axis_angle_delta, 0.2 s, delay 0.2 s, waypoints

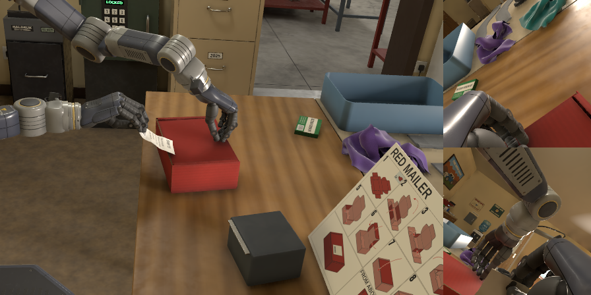R 443 -56 135, 78 10 -61, 61 8 79, 0, tips 18 47 120, 22 55 125, 5 55 125, -13 51 121, -28 53 109. L 638 -23 91, 1 -1 -100, -99 -12 0, 0, tips 15 -41 124, 21 -53 125, 4 -55 125, -12 -56 121, -28 -59 109. Base. Camera 447 -1111 675, 16 86 -49, 99 -13 9

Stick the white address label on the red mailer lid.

right position: 2.0 0.6 4.7; rotation: 0.13 0.85 -0.51 0.4; thumb: 0.1 1.9 -1.0; index: -0.3 -1.9 -1.0; middle: 0.0 -0.8 -0.4; ring: 0.0 0.0 0.0; little: 0.0 0.0 0.0
left position: -0.2 0.1 -1.0; rotation: 0.38 0.92 0.10 1.1; gripper: 0.8; thumb: 0.0 0.4 0.2; index: 0.0 -0.5 0.2; middle: 0.0 -0.2 0.2; ring: 0.0 0.0 0.0; little: 0.0 0.0 0.0
base: 0.0 0.0 0.0
